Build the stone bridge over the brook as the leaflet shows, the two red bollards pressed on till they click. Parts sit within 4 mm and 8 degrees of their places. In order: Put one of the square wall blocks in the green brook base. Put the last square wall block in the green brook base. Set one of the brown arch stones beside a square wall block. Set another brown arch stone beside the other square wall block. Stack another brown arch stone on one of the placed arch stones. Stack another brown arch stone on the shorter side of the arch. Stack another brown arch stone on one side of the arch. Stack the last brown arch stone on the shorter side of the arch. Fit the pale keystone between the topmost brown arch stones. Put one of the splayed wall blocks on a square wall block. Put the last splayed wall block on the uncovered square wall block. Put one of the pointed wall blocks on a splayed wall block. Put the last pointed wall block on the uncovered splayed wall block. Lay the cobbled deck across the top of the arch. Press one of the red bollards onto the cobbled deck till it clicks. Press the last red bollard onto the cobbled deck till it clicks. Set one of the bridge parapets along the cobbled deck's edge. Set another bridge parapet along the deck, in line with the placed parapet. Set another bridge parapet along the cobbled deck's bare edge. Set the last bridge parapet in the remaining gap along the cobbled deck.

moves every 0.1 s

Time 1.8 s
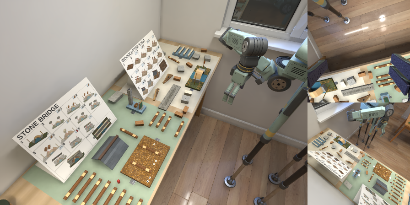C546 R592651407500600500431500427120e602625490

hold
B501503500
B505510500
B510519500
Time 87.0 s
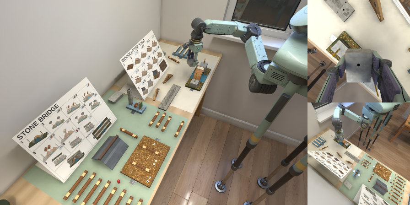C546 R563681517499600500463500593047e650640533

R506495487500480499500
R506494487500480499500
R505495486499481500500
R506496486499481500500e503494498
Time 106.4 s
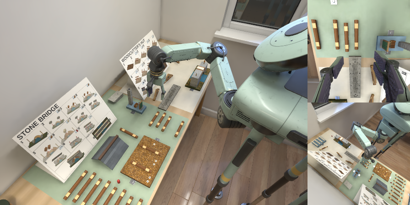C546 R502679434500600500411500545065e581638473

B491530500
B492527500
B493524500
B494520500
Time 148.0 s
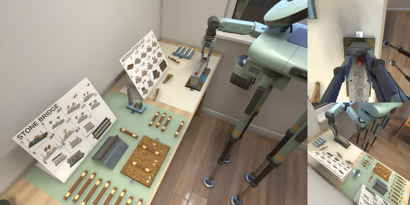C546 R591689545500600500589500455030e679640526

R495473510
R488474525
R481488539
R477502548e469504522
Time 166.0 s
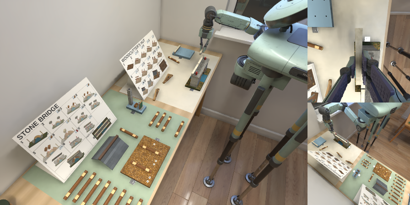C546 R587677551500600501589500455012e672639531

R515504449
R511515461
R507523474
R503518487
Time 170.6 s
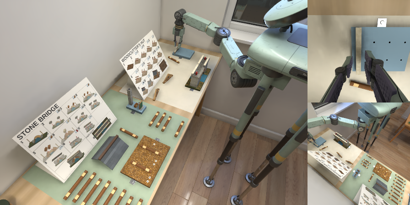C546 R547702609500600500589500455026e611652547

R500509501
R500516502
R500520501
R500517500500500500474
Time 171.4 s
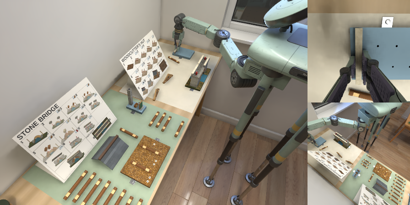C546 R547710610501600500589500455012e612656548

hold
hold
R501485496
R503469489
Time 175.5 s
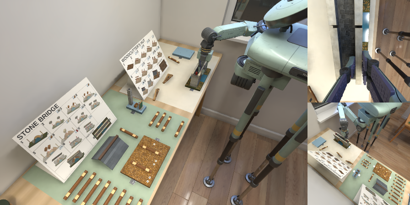C546 R578690506500600499589500455016e664635534

hold
hold
hold
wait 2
R500483500
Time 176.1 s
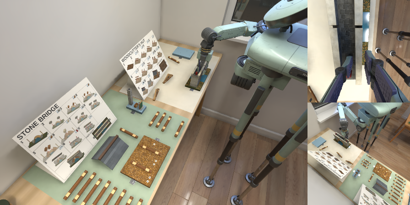C546 R578690506500600499589500455026e664635534

R501465502
R504455511e504491494
R507457522500500500513e507496494
R512468537e513505495
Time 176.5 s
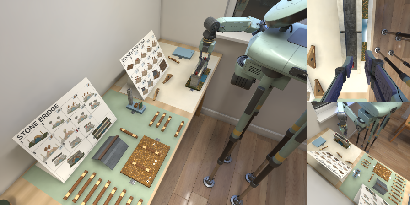C546 R579674510499600499589500455026e665632531

R516481548500500500526e516512496
R518490554e517514496
R518495554501500499532e517501490
R516497548501500499500e513495489
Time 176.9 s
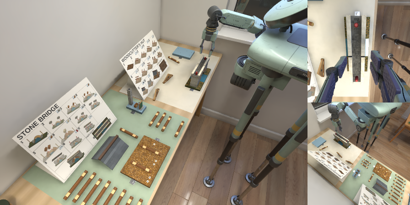C546 R586669530499600498589500455055e672635529

R513497539e508500495
R509499524e504504499
hold
hold
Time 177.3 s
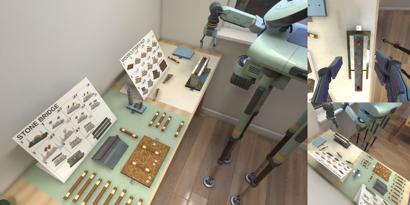C546 R589668541500600499589500455070e674636528

R500500500
hold
hold
hold
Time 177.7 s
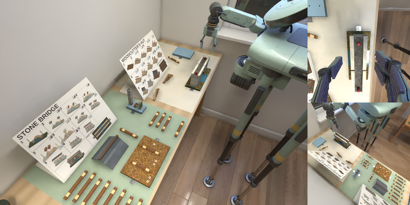C546 R589668541500600499589500455070e674635528

hold
hold
hold
hold
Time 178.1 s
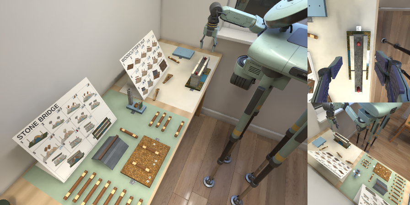C546 R589668541500600499589500455070e674635528

done
